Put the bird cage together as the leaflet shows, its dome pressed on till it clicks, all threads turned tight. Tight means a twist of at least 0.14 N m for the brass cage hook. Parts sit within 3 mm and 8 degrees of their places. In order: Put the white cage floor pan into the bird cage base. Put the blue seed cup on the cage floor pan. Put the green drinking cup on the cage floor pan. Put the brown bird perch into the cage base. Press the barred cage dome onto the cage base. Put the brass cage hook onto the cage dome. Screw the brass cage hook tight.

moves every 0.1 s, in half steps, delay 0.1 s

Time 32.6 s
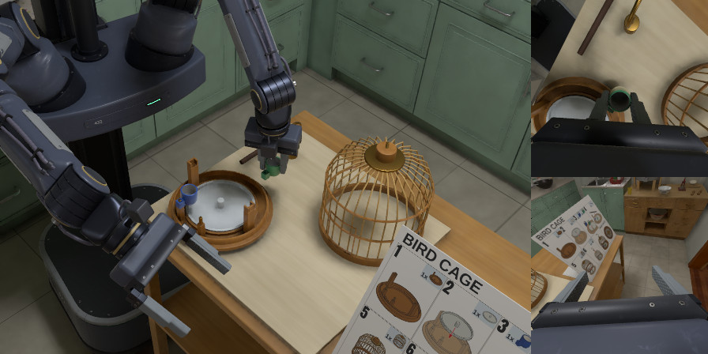C545 R491702390578550462456500410110e392665470 L515756513504599513596499474034e485639548

L421480422e451514470
L421482422e453518470
L421482426e457522470
L427486431
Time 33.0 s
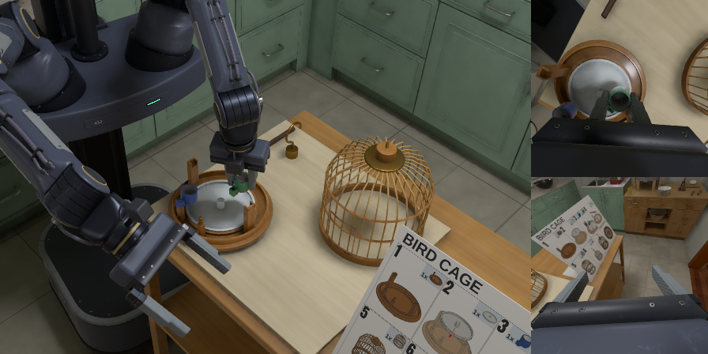C545 R491702390578550462456500410110e392665470 L498753496504599513596499474034e474641543

L437490439
L450498454
L465502468
L481502483
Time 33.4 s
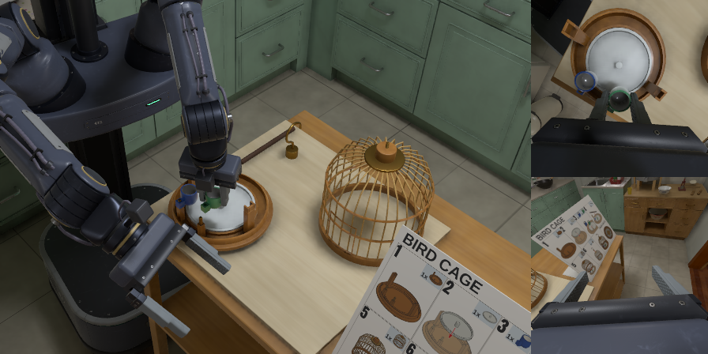C545 R491702390578550462456500410110e392666470 L486751484504599513596499474034e466645538

L492502494
hold
hold
hold
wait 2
